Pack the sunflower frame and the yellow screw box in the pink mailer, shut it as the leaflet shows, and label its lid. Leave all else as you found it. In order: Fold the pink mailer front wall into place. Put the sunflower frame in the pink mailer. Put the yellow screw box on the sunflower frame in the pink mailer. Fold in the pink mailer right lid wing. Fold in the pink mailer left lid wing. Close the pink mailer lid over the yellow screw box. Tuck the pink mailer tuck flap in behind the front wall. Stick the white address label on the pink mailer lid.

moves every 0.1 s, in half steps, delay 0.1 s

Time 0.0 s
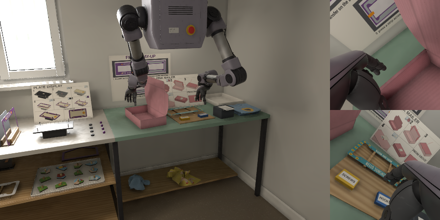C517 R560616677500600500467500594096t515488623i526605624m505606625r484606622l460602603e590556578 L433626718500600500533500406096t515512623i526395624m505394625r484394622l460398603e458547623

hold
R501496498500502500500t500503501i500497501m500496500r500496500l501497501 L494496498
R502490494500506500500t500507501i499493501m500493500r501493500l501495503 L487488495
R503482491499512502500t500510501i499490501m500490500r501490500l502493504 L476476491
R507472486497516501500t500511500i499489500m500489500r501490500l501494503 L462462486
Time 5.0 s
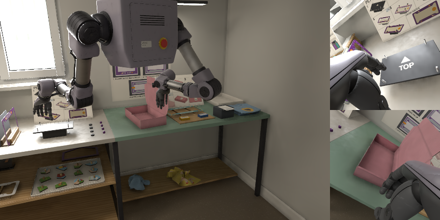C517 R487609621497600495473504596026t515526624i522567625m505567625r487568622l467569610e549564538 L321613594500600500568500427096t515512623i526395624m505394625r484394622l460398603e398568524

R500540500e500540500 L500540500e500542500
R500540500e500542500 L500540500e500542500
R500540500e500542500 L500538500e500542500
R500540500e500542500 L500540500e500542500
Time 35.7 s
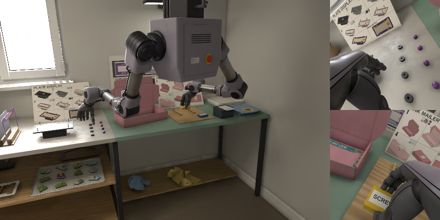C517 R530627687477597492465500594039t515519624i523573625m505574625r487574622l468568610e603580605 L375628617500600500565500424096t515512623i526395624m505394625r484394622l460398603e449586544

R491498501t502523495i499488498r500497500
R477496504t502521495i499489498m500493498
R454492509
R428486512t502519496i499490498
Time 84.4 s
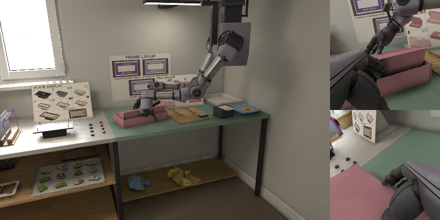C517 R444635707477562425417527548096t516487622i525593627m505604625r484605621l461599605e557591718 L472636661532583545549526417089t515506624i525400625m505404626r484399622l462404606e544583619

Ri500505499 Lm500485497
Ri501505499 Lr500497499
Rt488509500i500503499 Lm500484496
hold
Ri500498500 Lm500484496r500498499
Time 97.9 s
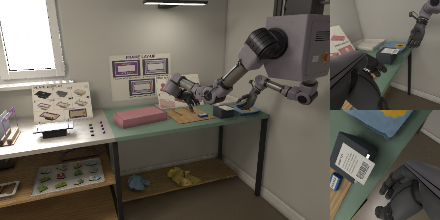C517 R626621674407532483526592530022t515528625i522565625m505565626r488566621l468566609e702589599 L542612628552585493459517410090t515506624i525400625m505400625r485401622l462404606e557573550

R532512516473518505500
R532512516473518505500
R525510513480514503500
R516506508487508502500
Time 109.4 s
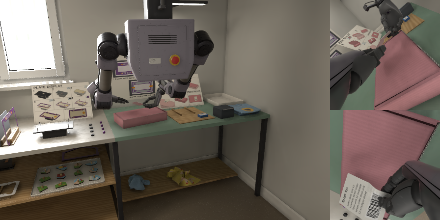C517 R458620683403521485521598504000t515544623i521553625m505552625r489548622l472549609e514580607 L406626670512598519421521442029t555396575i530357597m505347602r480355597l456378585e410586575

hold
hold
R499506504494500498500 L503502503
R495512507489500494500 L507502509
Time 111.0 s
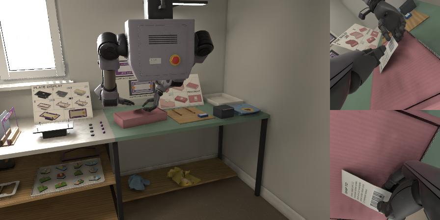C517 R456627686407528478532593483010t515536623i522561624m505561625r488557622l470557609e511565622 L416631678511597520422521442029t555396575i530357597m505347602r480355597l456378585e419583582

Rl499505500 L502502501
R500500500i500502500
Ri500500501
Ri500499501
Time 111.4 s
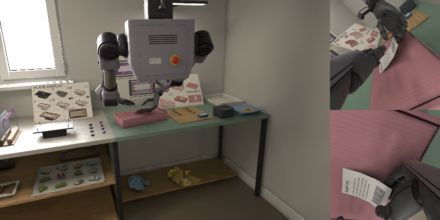C517 R456626686407528478532593483022t515530624i523570625m505565625r488565622l468565609e511565622 L417632679511597520422521442029t555396575i530357597m505347602r480355597l456378585e419583583

Ri500497500
Ri500497500
Ri500497500 L502500501
Ri500497500
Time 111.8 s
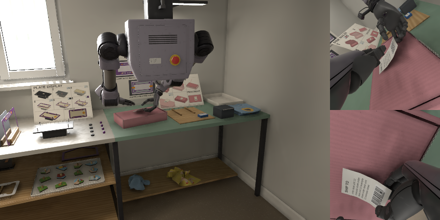C517 R456626686407528478532593483022t515530624i522568625m505565625r488565622l468566609e511565622 L417632679511597520422521442029t555396575i530357597m505347602r480355597l456378585e419583583

hold
Ri500498500
hold
hold
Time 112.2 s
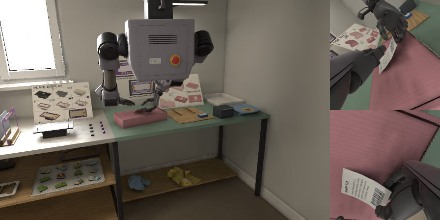C517 R456626686407528478532593483020t515530624i522565625m505565625r488565622l468566609e511565622 L417632679511597520422521442029t555396575i530357597m505347602r480355597l456378585e419583583

L509504505
L516508508
L521518512
L521530512
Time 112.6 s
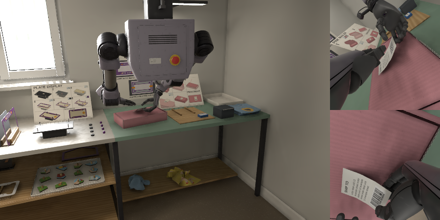C517 R456626686407528478532593483020t515530624i522564625m505565625r488565622l468566609e511565622 L419633680511597520422521442029t555396575i530357597m505347602r480355597l456378585e420583584

L519540511
L516544508
Ri500501500 L509540503
L504536501
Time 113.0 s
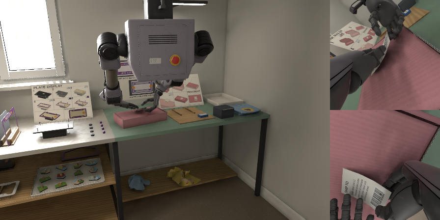C517 R456626686407528478532593483020t515530624i522564625m505565625r488565622l468566609e511565622 L423641682511597519422521442029t555396575i530357597m505347602r480355597l456378585e423581587

L501530498
L501522498
R503500499 L500514500
R503500497 L500512500i500501501m500502502
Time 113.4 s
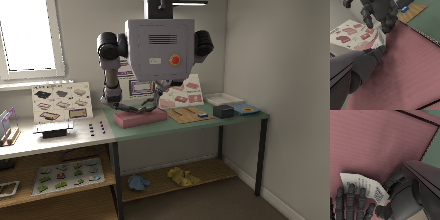C517 R456626686407528478532593483021t515530624i522566626m505565625r488565622l468566609e511565622 L424647682512597520422521442031t555396575i530356596m505345600r480355597l456378585e422579589

R506500496i500498500
R508498495502500501500 Lm500503504
R510498495 Li500503504
R512500491501500503500i500497499 L499506496i499504504m500503504
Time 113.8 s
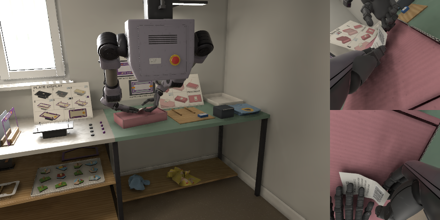C517 R456626685406528479532593484021t515529624i522567626m505565625r488565622l468566609e511567621 L424648682513597521422523442032t555396575i531354594m505345599r480355597l456378585e422579589

R513498494i500496499 Lm500505505
R514500490502500501500 Li499504504m500504505
R518498492 Li500504504m500505505
R522500491502500501500i500500499 Li500503503m500504505
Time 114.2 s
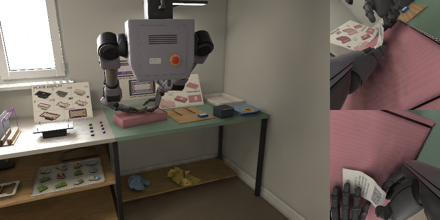C517 R459626684406528479531594485020t515529624i522564625m505565625r488565622l468566609e513571617 L424648682512597521422522442030t555396575i530356596m505346601r480355597l456378585e422579589

R531498496i500501500 L499504497497500503500i500503503
R536498500 Li500502503m500504505
R538500514 L499506497
R539504527 Lm500505505
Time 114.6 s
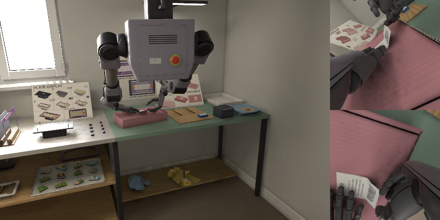C517 R465626683406528479531594486020t515530624i522564625m505565625r488565622l468566609e516575615 L424648682512597521422522442030t555396575i530357596m505346601r480355597l456378585e422579589

R530510534 Li500503504m500505505
R522514533 Lm500505505
R512516526 Lm500505506
R508516518
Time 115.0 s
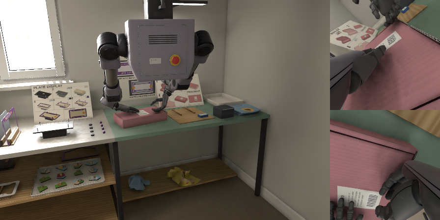C517 R472628689406527479530594486020t515530624i522564625m505565625r488565622l468566609e520569623 L424648682512597521422522442030t555396575i530357597m505346601r480355597l456378585e422579589

R504514508
R501508503 Li500502502
hold
R499506497m500504501 Lm500504505
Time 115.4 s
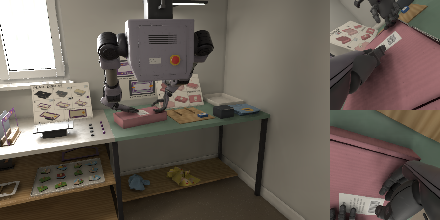C517 R473630692406528479531594485018t515530624i522564625m505561624r488565622l468566609e520564627 L424648682512597521422523442029t555396575i530357598m505346602r480355597l456378585e422579589

Rm500505501
Lm500503504
Rm500506501 Lm500505505
Rm500507502 L501506496
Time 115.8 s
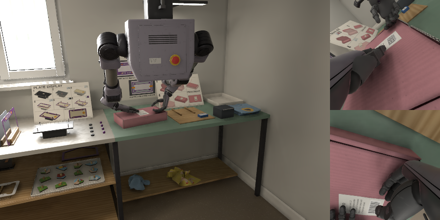C517 R473630692406528479532594485018t515530624i522564625m505561624r488565622l468566609e520563627 L424648682512597521422523442030t555396575i530357597m505346602r480355597l456378585e422579589

Rm500508502 L506506500m500505504
L513506505
Rm500508501 L526506511m500505504
L537506515
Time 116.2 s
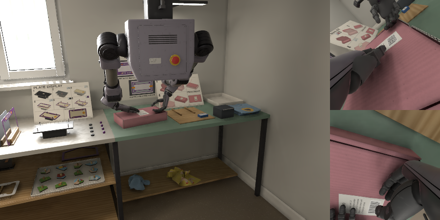C517 R473630692406529479532594485019t515530624i522564625m505563625r488565622l468566609e520563627 L425648683512597521422523442029t555396575i530357597m505347602r480355597l456378585e422579590

L540506506m500504504
Rm500508501 L539506493m500502503
L537506475i500501501
L531506460
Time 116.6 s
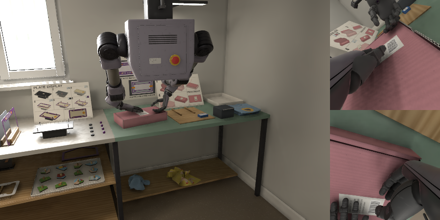C517 R473630692406529479532594485019t515530624i522564625m505563625r488565622l468566609e520563627 L432648685512597521422523442028t555396575i530358598m505348602r480355597l456378585e427579591

L530506453m500504504
Rm500508501 L523506453i500501501m500505505
L512506455
L499506457m500503504
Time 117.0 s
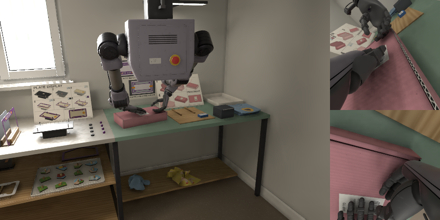C517 R473630692406528479532594485019t515530624i522564625m505564625r488565622l468566609e520563627 L438648677512597521422522441029t555396575i530358598m505348602r480355597l456378585e433586580

L479506463
Rm500508501 L463506467i500501500
L457504478i500501500m500504505
L459504489i500500501
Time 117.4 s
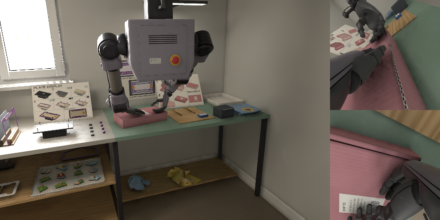C517 R473630692406528479532594485019t515530624i522564625m505564625r488565622l468566609e520563627 L434648670512597521422522442029t555396575i530357597m505346602r480355597l456378585e432590573

L462504510i500501502
L467504526m500504504
L469502538i500502501m500503504
R503506497m500509501 L472502541i500501501m500504504
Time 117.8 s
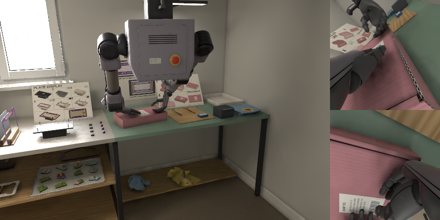C517 R473629692406528479532594485020t515530624i522564625m505564625r488565622l468566609e520563627 L427648672512597520421522442030t555396575i530357597m505346602r480355597l456378585e426588576

R503498497 L475494534
R506488496t500498500i500502500m500510501r500502500l500502500 L475480523i500502502m500506506
R511470493t500494500i501505500m500511500r500505500l499505500 L475462506i500500501m500504504
R512454496503498503500t500491500i501509500r499509500l498508500 L472444490i500499499m500501500
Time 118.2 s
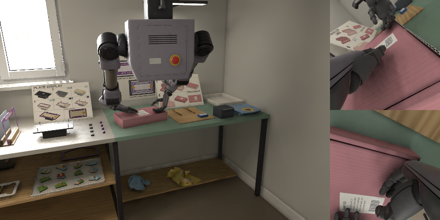C517 R473628692406528479532594485024t515529624i522565625m505572626r488565622l468566609e520565626 L421646679512597520421521442028t555396575i530358598m505349605r480355597l456378585e421582585

R518450498t500491500i501508500m500501499r499508500l498508500 L462434471m500497496
R526450499501500503500l499505500 L451428459m500496496
R526454499503500503500m500497500 L449432454i500501500
R525458501t500499500 L452436455i500501500
